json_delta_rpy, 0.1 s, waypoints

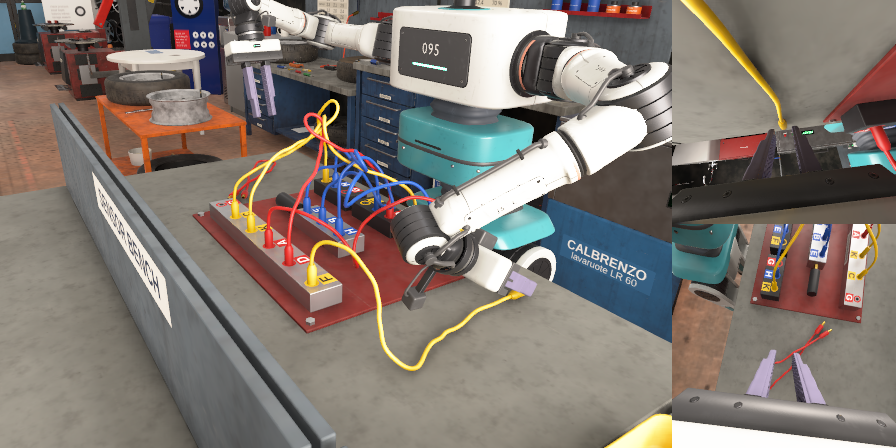R 330 -383 1050, -1 29 -96, 100 2 0, 30. L 249 354 911, -85 -2 -53, 3 -100 0, 30. Base. Camera 895 834 1342, -49 -77 -41, -84 54 1

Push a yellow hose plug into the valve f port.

{"right": {"position": {"x": 0.0, "y": 0.8, "z": 0.1}}, "left": {"position": {"x": 1.2, "y": 1.1, "z": -9.1}, "rotation": {"roll": 0.2, "pitch": -0.4, "yaw": 1.4}}, "base": {"forward": -0.4, "left": 0.0, "turn_left": 0.0}}
